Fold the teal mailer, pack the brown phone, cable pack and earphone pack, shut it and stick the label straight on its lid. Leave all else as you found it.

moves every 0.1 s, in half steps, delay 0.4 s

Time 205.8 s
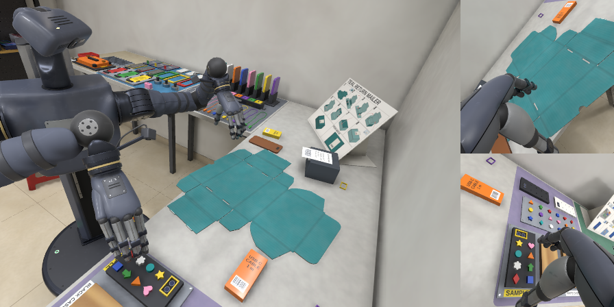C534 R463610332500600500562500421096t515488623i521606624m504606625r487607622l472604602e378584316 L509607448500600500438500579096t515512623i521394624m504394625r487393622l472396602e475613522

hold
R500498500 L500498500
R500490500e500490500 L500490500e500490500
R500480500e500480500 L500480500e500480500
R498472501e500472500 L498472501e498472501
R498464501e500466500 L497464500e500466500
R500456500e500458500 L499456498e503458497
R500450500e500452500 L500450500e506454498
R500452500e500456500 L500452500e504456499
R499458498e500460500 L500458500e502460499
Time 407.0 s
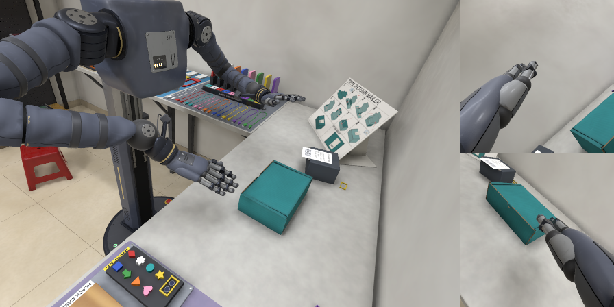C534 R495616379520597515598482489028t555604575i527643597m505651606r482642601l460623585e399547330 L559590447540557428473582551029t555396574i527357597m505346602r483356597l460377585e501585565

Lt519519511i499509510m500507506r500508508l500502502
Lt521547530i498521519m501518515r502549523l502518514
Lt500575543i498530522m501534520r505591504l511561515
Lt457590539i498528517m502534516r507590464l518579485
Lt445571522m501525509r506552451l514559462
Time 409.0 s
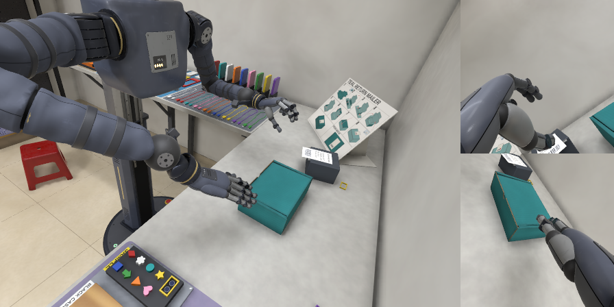C534 R507614360509599509597489523028t555604575i527643597m505651606r482642601l460623585e412531328 L565594449561556444459583538060t515495624i524422626m506417626r490460566l479461560e487600554

R515510455506468485500 L521526504499466498500t500499499i500503499m500502499e439530403
R501520466511474478500 L521526504500466497500t500495499i499504499m500506499r500499498l500500498e451520408
R493522475512480477500 L517524502500470497500t500499500i500501500m500501500r500499500l500500499e460514416
R494516487509490485500 L508514501499484498500t500494500i500501500m500502500r500500499e477508449
Lt500498500i500498500m501498500r500500501l500500501e493502485
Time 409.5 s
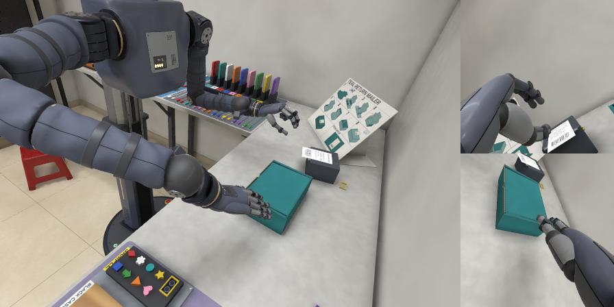C534 R515613345508600506587490549028t555604575i527643597m505651606r482642601l460623585e418537328 L570600450575554462451584524032t515478625i524431626m506430626r490460566l479461560e471612534

Lt500497500i500501500m500501500
Lt499500500i500498500m500499500r500500501
L500500500
hold
R497500497
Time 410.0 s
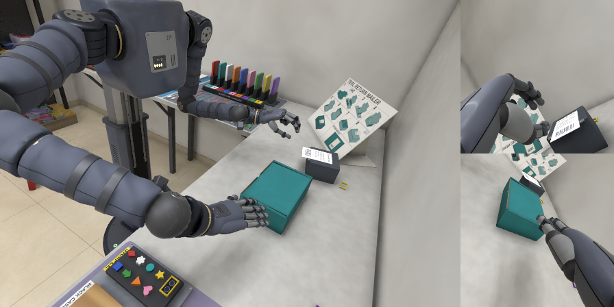C534 R515617340519597515578476557028t555604575i527643597m505651606r482642601l460623585e416547329 L574604451581553475449585516027t515475624i523433625m506432625r490460565l478461559e463615518

L500500500500498500500
L500500500
hold
hold
L510536497e514500514
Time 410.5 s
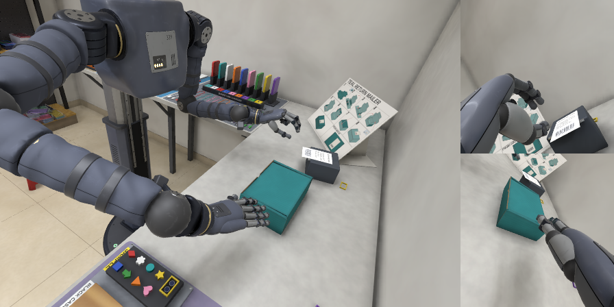C534 R515617340519597515578476557028t555604575i527643597m505651606r482642601l460623585e416547329 L574604451581553475449585516027t515475624i524432625m506432625r490460566l478461559e463615518

L521570494e531500526
L528574493e547498529
L532562492e560496529
L536540491e562496519
L541518490e551498500
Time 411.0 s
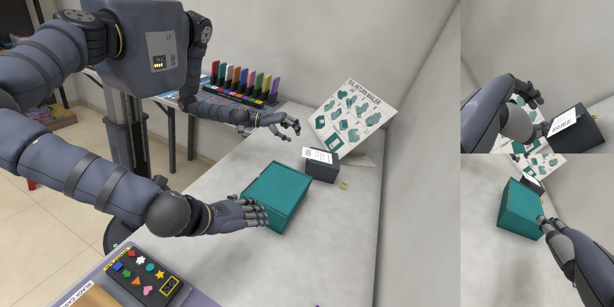C534 R514617340519597515578476557028t555604575i527643597m505651606r482642601l460623585e416547329 L575609450581553476449585515028t515475624i524431625m506432625r490460566l478461559e464615518

L542506489
L537502488
L522500492
hold
hold
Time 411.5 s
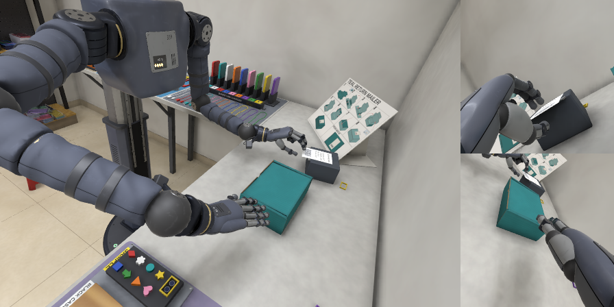C534 R515617341519597514578476557028t555604575i527643597m505651606r482642601l460623585e416547329 L585621447581553476449585515028t515475624i524431625m506432625r490460566l478461559e478615523

Lt500496500i500503500m500504500
Lt500495500
Li500503500m500504500
Lt500496500i500503500m500504500
Lt500496500i500503500m500504500
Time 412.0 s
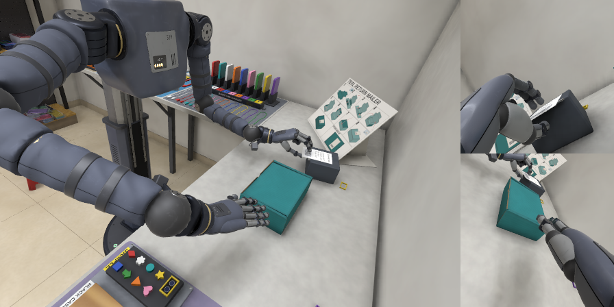C534 R514617341519597514578476557028t555604575i527643597m505651606r482642601l460623585e416547329 L589621446581553476449585515027t515475624i524432625m506432625r490460566l478461559e483615520

Li500504500m500504500
Lt500496500i500504500m500504500
Lt500496500i500504500m500504500
Lt500496500i500504500m500504500
Lt500496500i500504500m500505500
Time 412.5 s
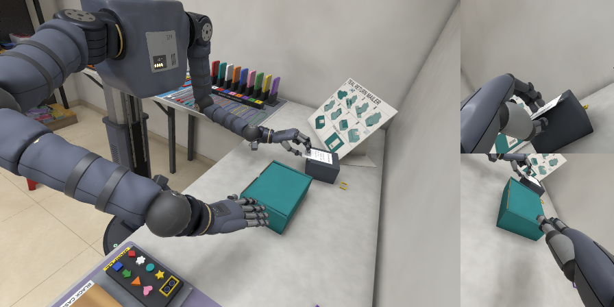C534 R515617341519597515578476557028t555604575i527643597m505651606r482642601l460623585e416547329 L589621446581553476449585515014t515468624i524437625m506439625r490460566l478461559e483615520

Lt500496500i500504500m500505500
Lt500496500i500504500m501500500
Li500504500m500500499
R500500500 Lt500500499
Lt500495498i499501499m499505498r500500499
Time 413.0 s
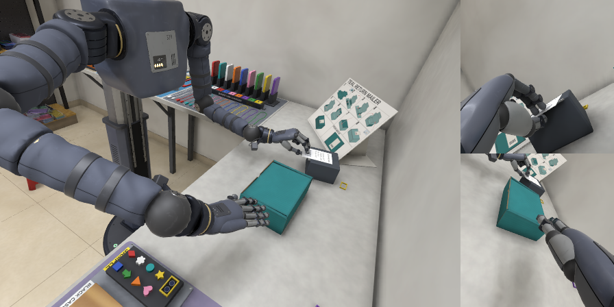C534 R515617341519597515578476557028t555604575i527643597m505651606r482642601l460623585e416547329 L589621446581553476449585515004t515463625i524443625m506444626r490460566l478461559e483615520

Lt501490497i499503498m500506498r500500497l501500498
Lt501486496i499504498m500507498
Lt501488496r500500497l501499497
L502502499t501491497i499506498m499508496r500500497
L502492499r500500497l501500498
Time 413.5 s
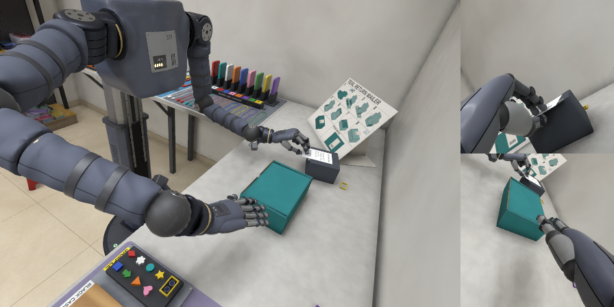C534 R514617341519597515578476557028t555604575i527643597m505651606r482642601l460623585e416547329 L589621446581553476449585515002t515462624i524445625m506445625r490460566l478461559e483615520

L500478500t501492497m499508496r500500497l500500498
L496464501r500500497l500500498
L490452503m500506498l500500498
L484446505m500505498r500499497l500499498
L484444505
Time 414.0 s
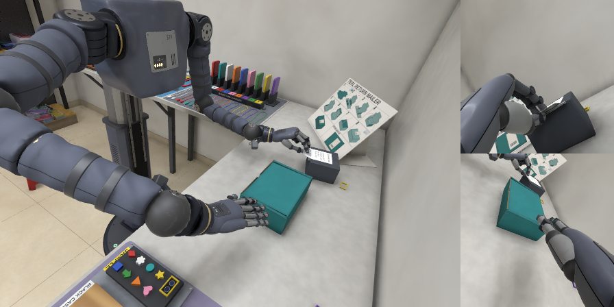C534 R514617341519597515578476557028t555604575i527643597m505651606r482642601l460623585e416547329 L589619446581553476449585515000t515458624i524446625m506446625r490460561l479460555e482615520

L485444504
L485448504r500499499l500499499e515494521
L490468503
hold
Lr499499499l500500499
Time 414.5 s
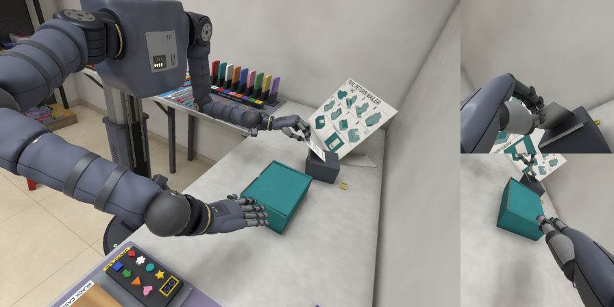C534 R514617341519597515578476557028t555604575i527643597m505651606r482642601l460623585e416547329 L586606447581553476449585515000t515458624i524447625m506447625r490459557l478459552e482614521

hold
hold
hold
L501498502
hold
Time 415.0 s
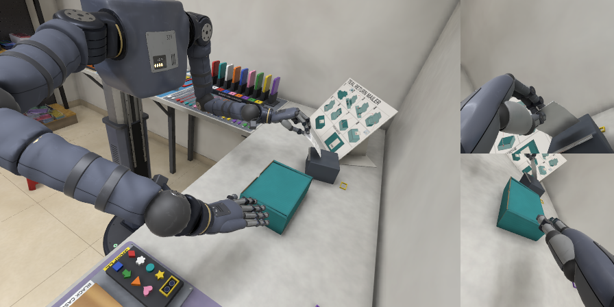C534 R514617341519597515578476557028t555604575i527643597m505651606r482642601l460623585e416547329 L584600447581553476449585515000t515458624i524447625m506447625r490458556l478458551e484614524

L501500502
hold
hold
hold
L478490466500506500500
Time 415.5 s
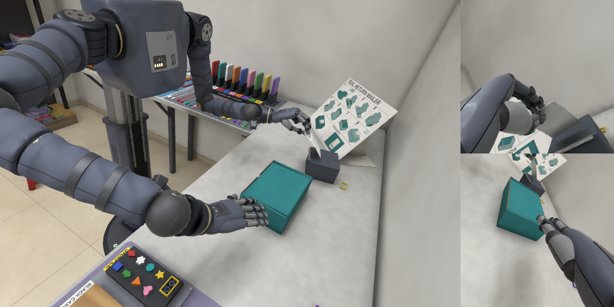C534 R514617341519597515578476557028t555604575i527643597m505651606r482642601l460623585e416547329 L584600448581553476449585515000t515458624i524447625m506447625r490458556l478459551e484614524

L457482432502512499500
L449478418502514499500
L449480418502514499500e509504470
L450484419502514499500e528498480
L450488419500514500500e539494484
L450496419501514502500e535496477
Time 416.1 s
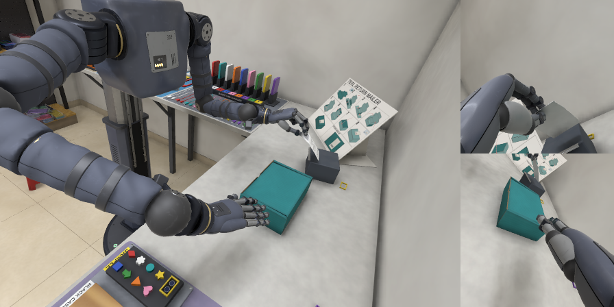C534 R514617341519597514578476557028t555604575i527643597m505651606r482642601l460623585e416547329 L578597438580553472450585519000t515458624i524447625m506447625r490458556l478459551e483614521

L450502419503514500500e531496472
L449504418502514499500e543490473
L449508418502514499500t500493497m499505497r500499500e546488471
L450514419500516500500e541488464
L454514427500514500500e523492461
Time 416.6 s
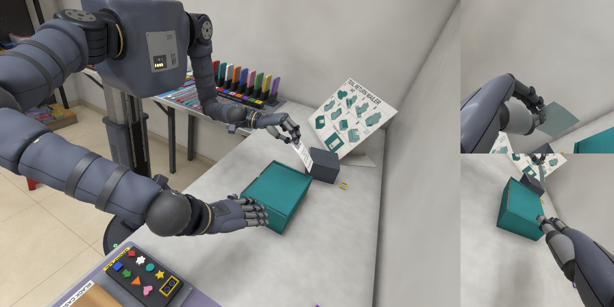C534 R515617341519597514578476557028t555604575i527643597m505651606r482642601l460623585e416547329 L564595415576553462453585526000t515458624i524447625m506447625r490458556l478459551e490614514

L472506456
R498500501 L489500486501504502500
hold
hold
hold
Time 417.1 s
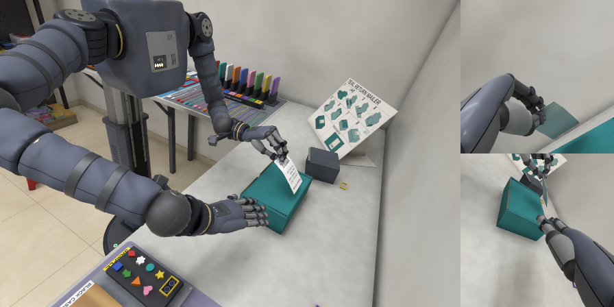C534 R515617341519597514578476557028t555604575i527643597m505651606r482642601l460623585e416547329 L550597394571553454458585532000t515459623i524447625m506448624r490457556l478459551e499612504

hold
L500514497498500501500
L502528496496502501500
L500534497
R505500506500498500500 L500532500
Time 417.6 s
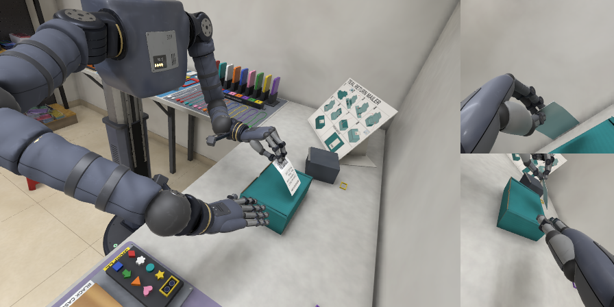C534 R514617341519597514578476557028t555604575i527643597m505651606r482642601l460623585e416547329 L549597393570553453458584533000t515459623i524447625m506448624r490457556l478459551e499611503

R531504532500492500500 L493532503497500500500
R561508559500486500500 L488530507497500497500
R575508573500486500500e578514514 L488530510496500495500
R573510574499486498500e581506517 L488528510495500494500
R561512569499488498500e568512520 L486530511495500494500
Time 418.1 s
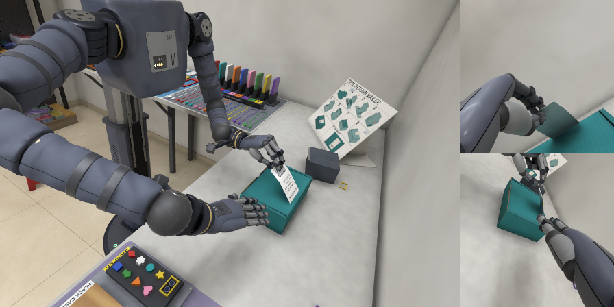C534 R515617342519597515578476558028t555604575i527643597m505651606r482642601l460623585e416547329 L549604392570553451458585531000t515459623i524447625m506448624r490457556l478459551e498612503

R549516561500494500500e555514520 L485530510495500491500
R538520554500498500500 L487530506494500489500
R531524547 L489530506492502491500t499493498
R518532529 L495518504
R507536512
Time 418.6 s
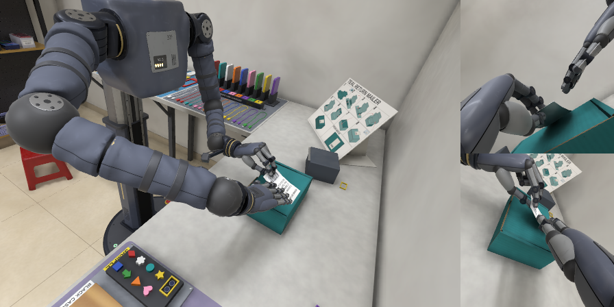C534 R534620361517597517570476568028t555604575i527643597m505651606r482642601l460623585e436551333 L546613395572547449462588528000t515459623i524447625m506448624r490457556l478459551e495613507

R500532503
R497528500
R500528500
R501534502m500502497e506518511
R500544500m499501498r500502497e510520512
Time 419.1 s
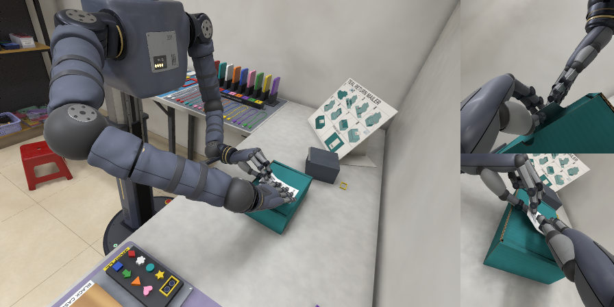C534 R540628369517597517569476568028t555604575i527643597m505651606r482642601l460623585e445556337 L544618396574541447467591525000t515459624i524447624m506448624r490457556l478459551e495613508

R498552501m499500499r500497502 Lt500494498i499502499m500503498
R497548503i499498503m498496504r499500499 L501496502t500498500i500501500m500501500
Ri499497504m498495505r499496504 L503492500500498500500t501500500i500499500m500499500
Rm498495505r498496504 L503492500t500501499i500497500m500497500
Ri499495507m498494505r498495504 L501492502t500502499i500496500m500496500
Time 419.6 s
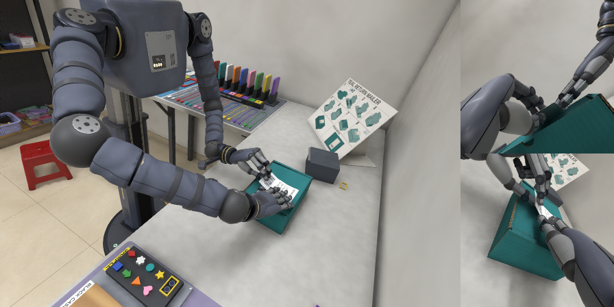C534 R540634369521596519568471567033t555604575i528646593m506656599r483647596l460623585e445562339 L544617396574541447468591525000t514460624i523448624m506448624r490457556l478459551e495613508

L492494506t500502499i500495500m500495500
Ri499493509m498494505r498495503l501500500 L482494512t500507499i501491501m500490501r500502503l501501504
Ri499490512m497494505r498496503l501499501 L477494516t500505499i500492501r500501503l500501503
Rm497492508r499495505 L475496517i500494501m500493501r500502506l501502506
Ri499490512r499494507 L477496516501500502500t500502500r500501504l500501503
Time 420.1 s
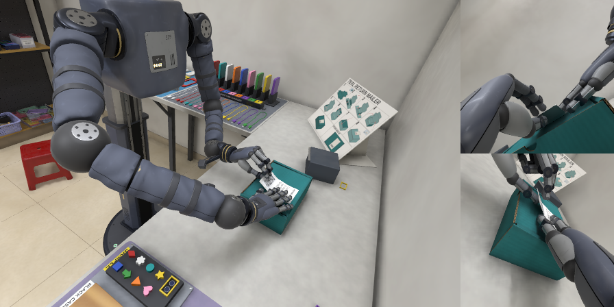C534 R540636369524595521567468567035t555604575i527649590m505658595r483649592l460624584e444565340 L544616396575541448468591524006t515466625i523445624m506445624r490457556l478459551e495613508

Rm499492510l501498502 L474494516503500503500l500500503
Ri500489512m499492511r500493508 L470492520504500505500i500499500r500500502l500500502e486500524
Ri500488513m499491512r500493509l501497503 L468492521504500505500t500499500r500500502l501501502e486498524
Ri500487514r500493509l501498502 L483494511r500500502l501501502e489500514
Ri500488513m499490512r500493509l501498503 L498500501r500500502
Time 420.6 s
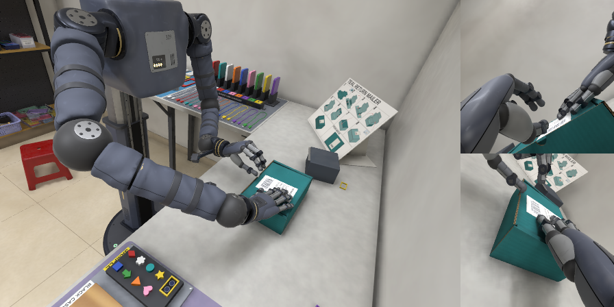C534 R541636370523595520567469567034t555604575i526648591m504657594r481648591l460624583e445565340 L536614401575541448467591525022t515472624i523436625m506435625r490459562l478461556e491614513

Ri500487513r500493509l501499501
Ri500487513m499490512l501499502
Ri500486513r500492509l501498502
Ri500487513m498490512r500492509
Rr500492509l500499501 Lr500501501
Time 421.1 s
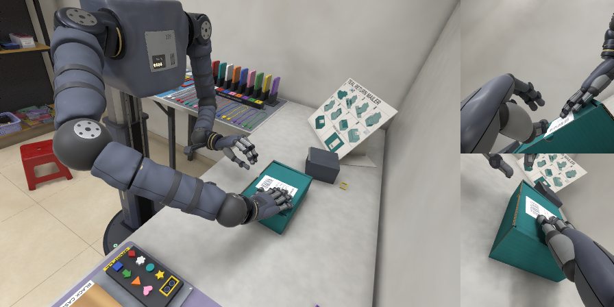C534 R541635370524595521567469567033t555604575i527646593m504657597r482647593l460623585e445565340 L531612405574544448465590527021t515472624i523435625m506435625r490459565l479461559e488614517

Ri500487513m498489513r500493509 L508504494
Rm498487514r500491510
Rm498486515r501490511 L506504495
Ri499486514m498486515
Rm498486515r501490511l499501499
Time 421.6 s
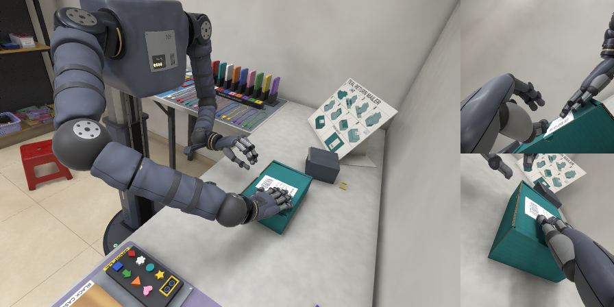C534 R541635370524595521567468567032t555604575i527645595m504656598r482646595l461622586e444565340 L531612405574544448465590527021t515471624i523435625m506435625r490460566l479461559e488614517

Rm498486514 L505498503501500502500t500505500i500495500m500495500
Rm498485515r500491509 L508480532505500509500t500513500i500487500m500487500
R493534495m498484515r501490510 L515462563509500514500t500521500i500479500m500480500
R493510495m498485514 L540464571509500514500t500525500i500475500m500476500
R492484496r501492508 L566474565509500511500t500525500i500474500m500474500e539474564
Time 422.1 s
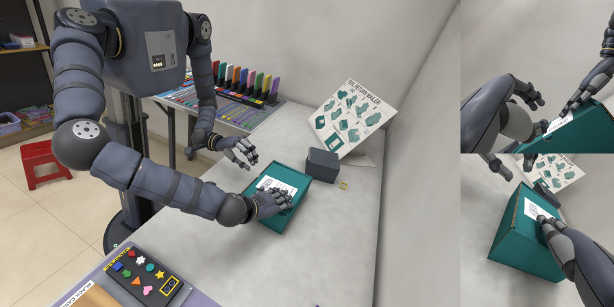C534 R541635370525595521567468567030t555604575i527643597m504655601r482645597l460622586e444565340 L531612404574544449465590527022t515472624i523435625m506434625r490460566l479461559e488614517

R478480505i500489509r501492507 L578478561508500509500t501520499m500479500e552466561
R463486515i500492507m500490508r501495505 L578476561506500508500t500512498e551460559
R460502520i500496504m502492506r500502499 L572476563506500508500i500496499e551456559
R467518519i500499501m502496503r500506494 L571476566505500509500e551448559
R479536512i501502498m503498502r500506494 L576478565505498509500t500501500e551440559
